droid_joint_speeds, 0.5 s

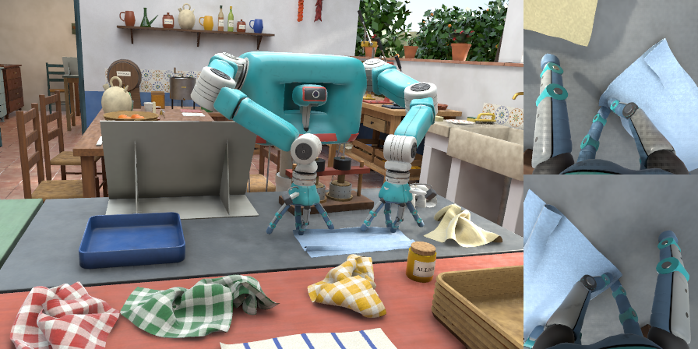R joints 79 39 -95 79 -89 65 59, 509 -188 15, 0 0 -100, -100 8 0, 0, tips 0 -5 123, 83 0 119, 0 5 126, -84 0 118. L joints 82 16 -92 52 -87 68 48, 548 64 15, 4 1 -100, 100 -8 4, 0, tips 0 4 125, 86 0 117, 0 -9 126, -84 0 118. Torso joints 475. Base. Camera 1489 -644 452, -91 32 -26, 32 95 4

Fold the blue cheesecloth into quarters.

[0.06, 0.03, 0.03, 0.02, 0.04, 0.06, -0.02, 1.00, 0.000, 0.000, 0.000, -0.008, 0.000, 0.004, 0.000, 0.000, 0.000, 0.000, 0.000, 0.000, 0.06, 0.05, 0.02, 0.08, 0.02, 0.05, 0.03, 1.00, 0.000, 0.000, 0.000, 0.000, 0.000, 0.000, 0.000, 0.000, 0.000, 0.005, 0.000, 0.002, 0.000, 0.000, 0.000, 0.000]
